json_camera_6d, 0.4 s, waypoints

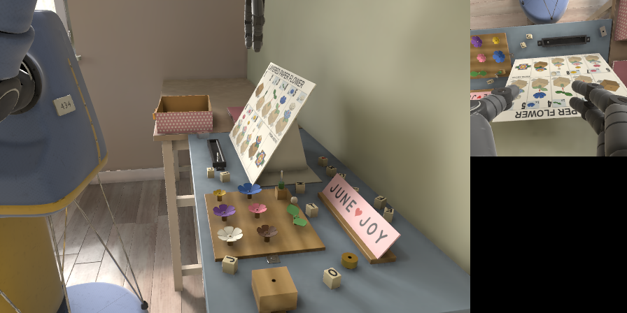R 56 -320 967, 1 93 38, -2 -38 93, 83, tips 0 -59 177, 15 47 178, -15 47 178. Camera 1235, 0 -93 -38
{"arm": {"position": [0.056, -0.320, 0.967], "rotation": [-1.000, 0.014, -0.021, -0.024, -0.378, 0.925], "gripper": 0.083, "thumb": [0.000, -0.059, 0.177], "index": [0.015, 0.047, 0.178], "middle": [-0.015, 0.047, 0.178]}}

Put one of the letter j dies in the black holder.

{"arm": {"position": [0.039, -0.265, 0.973], "rotation": [-0.999, 0.019, -0.033, -0.038, -0.378, 0.925], "gripper": 0.049, "thumb": [0.000, -0.041, 0.177], "index": [0.015, 0.027, 0.178], "middle": [-0.015, 0.027, 0.178]}}
